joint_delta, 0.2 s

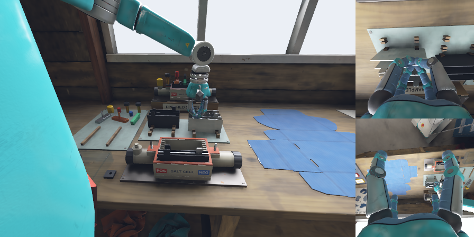R joints 112 17 -52 63 101 -116 -15, 418 29 480, 0 0 -100, 0 100 0, 126, tips 0 -73 123, 72 0 123, 0 72 123, -72 0 123. L joints 68 68 -88 85 -88 64 -148, 484 417 79, 0 0 -100, -100 -5 0, 0, tips 0 6 122, 6 0 123, 0 -6 123, -6 0 122. Torso joints 508. Base. Head 53 28. Camera 132 73 324, 54 70 -47, 79 -61 0

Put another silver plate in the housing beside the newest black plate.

R500501500501500500501500m500500500 L525524510529511532523500t500477482i467500469m500534468r532500470 B500500500
